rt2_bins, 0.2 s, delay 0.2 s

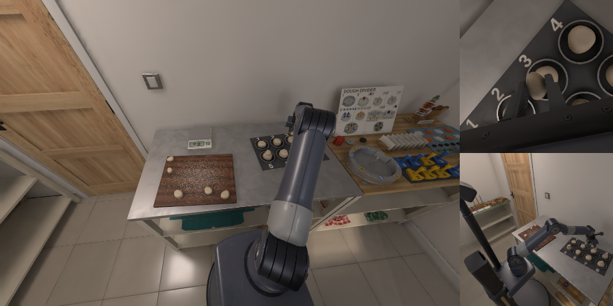R 672 -374 92, 35 -22 -91, -54 -84 0, 28. Base. Head -10 48. Camera 19 138 707, 66 -12 -74, -18 -98 0

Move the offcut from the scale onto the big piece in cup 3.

0 128 127 127 127 127 128 193 128 128 128 128 128
